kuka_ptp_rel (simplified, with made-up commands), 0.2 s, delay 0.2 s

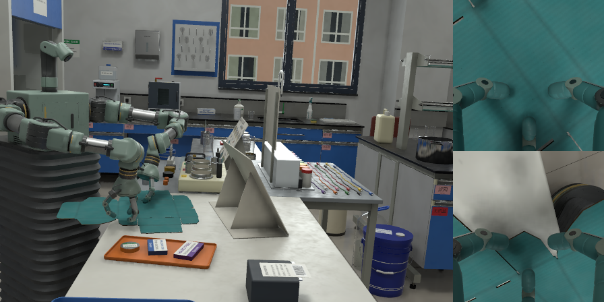R joints 86 12 -97 60 -115 103 26, 576 -68 876, -14 3 -99, -97 17 14, 52, tips 0 -34 135, 29 17 135, -29 17 135. L joints 83 48 -101 116 -114 59 -84, 453 117 870, 11 -45 -89, -75 -63 23, 50, tips 0 34 135, 29 -17 135, -28 -15 135. Torso joints 361. Base. Camera 1753 -1064 1389, -59 79 -17, 79 61 5

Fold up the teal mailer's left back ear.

R: PTP_REL {A1 -0.60, A2 -0.06, A3 -0.03, A4 -0.07, A5 -0.15, A6 -0.58, A7 0.28}
R: GRIP(51.6)
L: GRIP(59.4)
